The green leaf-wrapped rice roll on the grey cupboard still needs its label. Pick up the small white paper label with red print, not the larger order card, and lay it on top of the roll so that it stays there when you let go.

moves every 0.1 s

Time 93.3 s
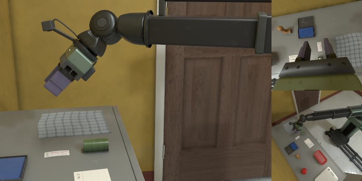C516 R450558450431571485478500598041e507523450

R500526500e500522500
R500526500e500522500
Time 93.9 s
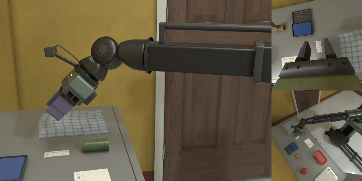C516 R450573450431570484478500598041e508538450

R500527500e499522500
R500526500e499522500
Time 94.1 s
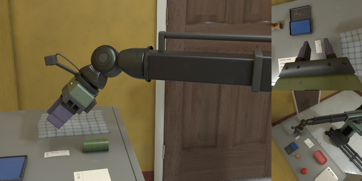C516 R450577450431571484478500598041e507543450

R500526500e499522500
R500524500e500522501
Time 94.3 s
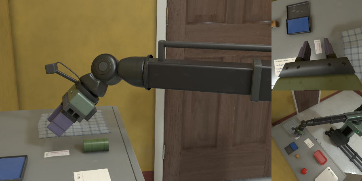C516 R450583450431571484478500598041e507548450

R500521500e501522501
R500517500e502518501
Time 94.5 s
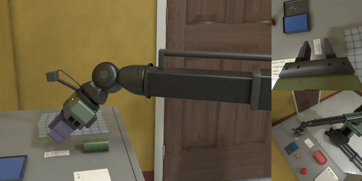C516 R450587450430570484478500598041e508553451

R500511500e501512501
R500505500e500505500
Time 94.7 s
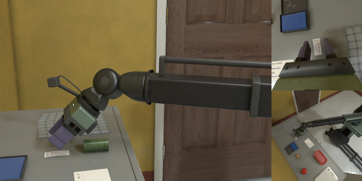C516 R450590450430569484478500598041e508556451

hold
hold
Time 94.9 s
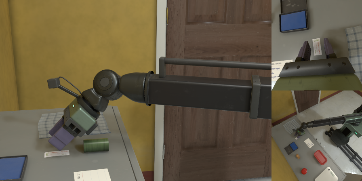C516 R450591450430569484478500598041e508557451

R499503499501499497492
R497506498501499495500
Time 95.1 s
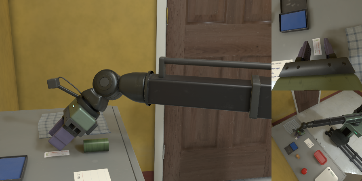C516 R450591450431570484478500597041e507557450

R496508498502500493500
R497508498502500493500
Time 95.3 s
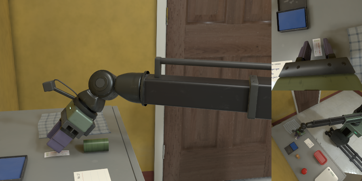C516 R449593449434574485477500597033e505557450

R497508498501500493500
R497507499501500493500
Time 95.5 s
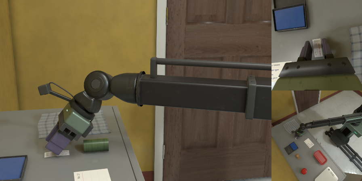C516 R448594449438577486477500597033e502557449

R498506499501500495500
R500504499501500496500
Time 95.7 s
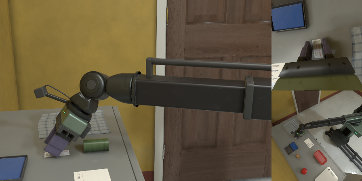C516 R448596448441580486477500597033e500557449

hold
hold
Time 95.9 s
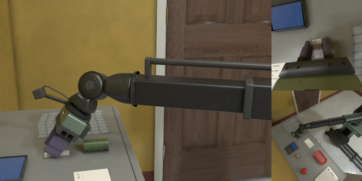C516 R448596448443581487477500597034e500557449

R500500500500500500500
R500500500500500501490
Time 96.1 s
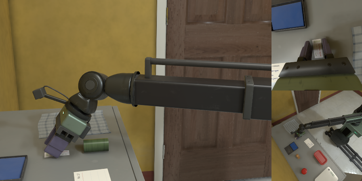C516 R448596448442581487477500597034e500557449

hold
hold
